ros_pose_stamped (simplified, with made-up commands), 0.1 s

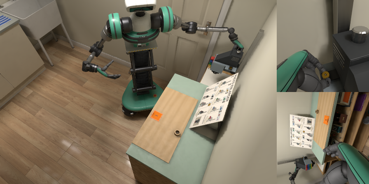R 346 -249 1103, -22 96 16, 71 27 -65, 96, tips 15 -12 123, 21 106 124, 4 106 125, -13 107 122, -28 104 102. L 273 786 953, 40 -26 -88, -60 -80 -4, 7, tips 18 -32 124, 15 -62 126, 7 -45 62, -10 -43 56, -22 -42 51. Base. Camera 1292 -201 2064, -59 7 -81, 17 98 -4
right_pose: {position: {x: 0.3464, y: -0.2490, z: 1.1033}, orientation: {x: -0.558, y: -0.331, z: -0.234, w: 0.724}}
right_gripper: {position: 0.0960}
right_thumb: {thumb_x: 0.0149, thumb_y: -0.0121, thumb_z: 0.1230}
right_index: {index_x: 0.0211, index_y: 0.1057, index_z: 0.1242}
right_middle: {middle_x: 0.0039, middle_y: 0.1063, middle_z: 0.1253}
right_ring: {ring_x: -0.0125, ring_y: 0.1067, ring_z: 0.1216}
right_little: {little_x: -0.0282, little_y: 0.1044, little_z: 0.1022}
left_pose: {position: {x: 0.2728, y: 0.7856, z: 0.9528}, orientation: {x: 0.918, y: -0.310, z: 0.240, w: 0.059}}
left_gripper: {position: 0.0069}
left_thumb: {thumb_x: 0.0182, thumb_y: -0.0317, thumb_z: 0.1243}
left_index: {index_x: 0.0152, index_y: -0.0619, index_z: 0.1259}
left_middle: {middle_x: 0.0068, middle_y: -0.0453, middle_z: 0.0622}
left_ring: {ring_x: -0.0097, ring_y: -0.0426, ring_z: 0.0561}
left_little: {little_x: -0.0218, little_y: -0.0418, little_z: 0.0509}
base: {forward: 0.0000, left: 0.0000, turn_left: 0.000}

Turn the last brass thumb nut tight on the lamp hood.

right_pose: {position: {x: 0.3465, y: -0.2496, z: 1.1031}, orientation: {x: -0.557, y: -0.331, z: -0.235, w: 0.725}}
right_thumb: {thumb_x: 0.0149, thumb_y: -0.0120, thumb_z: 0.1231}
right_index: {index_x: 0.0211, index_y: 0.1056, index_z: 0.1243}
left_pose: {position: {x: 0.2729, y: 0.7845, z: 0.9545}, orientation: {x: 0.918, y: -0.311, z: 0.240, w: 0.060}}
left_gripper: {position: 0.0087}
left_thumb: {thumb_x: 0.0181, thumb_y: -0.0298, thumb_z: 0.1243}
left_index: {index_x: 0.0152, index_y: -0.0634, index_z: 0.1258}
left_middle: {middle_x: 0.0068, middle_y: -0.0454, middle_z: 0.0622}
left_ring: {ring_x: -0.0100, ring_y: -0.0426, ring_z: 0.0557}
left_little: {little_x: -0.0214, little_y: -0.0416, little_z: 0.0511}
base: {forward: 0.0000, left: 0.0001, turn_left: 0.000}
